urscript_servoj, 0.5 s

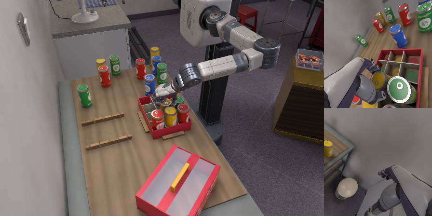R joints 109 69 -77 120 -97 90 -130, 480 -288 1133, 0 0 -100, 100 0 0, 96, tips 15 -12 123, 21 106 124, 4 106 125, -13 107 122, -28 104 102. L joints 66 96 -71 100 121 -58 -50, 437 474 938, -1 -2 -100, -70 71 -1, 45, tips 15 -17 124, 24 -77 126, 6 -76 125, -10 -43 56, -22 -42 51. Torso joints 648. Camera 736 1254 1649, -26 -71 -66, -94 34 0
servoj([1.9046, 1.2117, -1.3408, 2.1025, -1.6959, 1.5716, -2.2627]) # right
rq_move(0) # right
set_thumb([0.015, -0.012, 0.123]) # right
set_index([0.021, 0.106, 0.124]) # right
set_middle([0.004, 0.106, 0.125]) # right
set_ring([-0.013, 0.107, 0.122]) # right
set_little([-0.028, 0.104, 0.102]) # right
servoj([1.1448, 1.6810, -1.2364, 1.7472, 2.1040, -1.0203, -0.8794]) # left
rq_move(136) # left
set_thumb([0.015, -0.017, 0.124]) # left
set_index([0.024, -0.077, 0.126]) # left
set_middle([0.006, -0.076, 0.125]) # left
set_ring([-0.010, -0.043, 0.056]) # left
set_little([-0.022, -0.042, 0.051]) # left
set_torso([0.648])

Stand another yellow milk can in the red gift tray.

servoj([1.1444, 1.6822, -1.2367, 1.7477, 2.1039, -1.0207, -0.8797]) # left
rq_move(84) # left
set_thumb([0.016, -0.007, 0.124]) # left
set_index([0.024, -0.087, 0.126]) # left
set_middle([0.006, -0.087, 0.125]) # left
set_ring([-0.010, -0.041, 0.058]) # left
set_little([-0.021, -0.040, 0.053]) # left
